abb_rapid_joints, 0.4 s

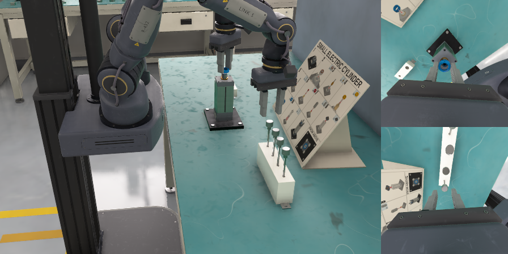R joints 16 23 11 97 -28 61 -93, 459 -304 184, 0 0 -100, -98 -20 0, 35. L joints -13 36 30 102 -36 65 13, 390 3 197, 0 0 -100, -75 -66 0, 30. Torso joints 529. Base. Camera 136 -1270 680, 9 87 -48, 99 -11 -1
T_ROB_R: MoveAbsJ [16.3,23.1,11.4,97.3,-28.0,60.9,-93.2], vmax, fine, tool0;
T_ROB_R: g_MoveTo 34.9;
T_ROB_L: MoveAbsJ [-13.2,35.9,30.1,102.4,-36.0,64.9,12.8], vmax, fine, tool0;
T_ROB_L: g_MoveTo 30.1;
Set_torso [529.4];
Set_base [0.0,0.0,0.0];

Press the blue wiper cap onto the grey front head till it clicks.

T_ROB_L: MoveAbsJ [-13.1,37.6,28.9,103.7,-37.5,62.1,13.8], vmax, fine, tool0;
T_ROB_L: g_MoveTo 0.0;
Set_base [0.1,0.1,0.0];
